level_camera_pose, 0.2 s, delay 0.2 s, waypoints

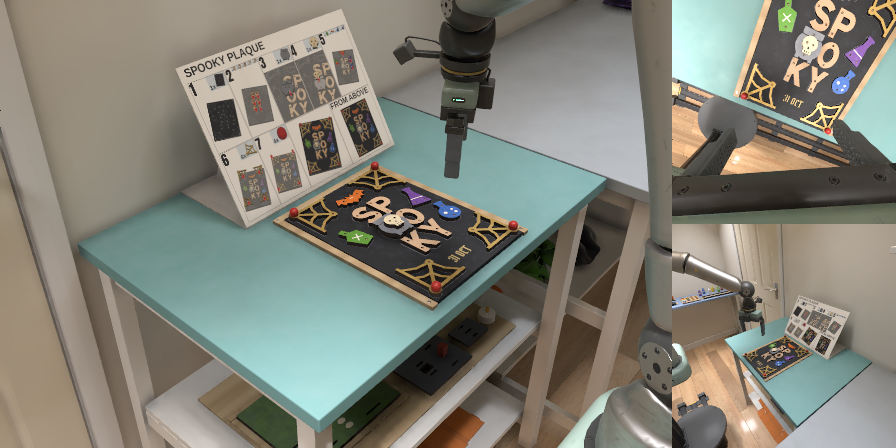R 174 523 963, 0 100 0, 24 0 97, 110. Base. Camera 1537, -1 56 83, 100 1 0
R543631491500600500524500597110 B500500500

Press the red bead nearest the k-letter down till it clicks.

R546618498500600500566500576110
